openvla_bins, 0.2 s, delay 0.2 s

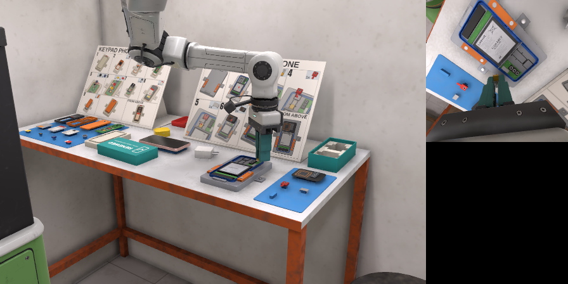R 129 34 1076, 1 95 32, -28 -30 91, 11. Base. Camera 432, -1 -95 -32

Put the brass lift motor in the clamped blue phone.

116 130 140 127 86 114 0 128 128 128
